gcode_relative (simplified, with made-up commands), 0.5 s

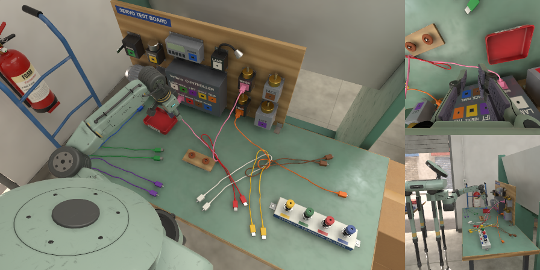R 690 233 139, 23 -7 -97, 34 94 1, 24. Base. Camera 144 -228 1008, 48 30 -83, 45 -89 -6

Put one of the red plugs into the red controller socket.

G91 G1 X-52.3 Y-103.9 Z16.3 A0.1 B-0.1 C-33.5 S24.1
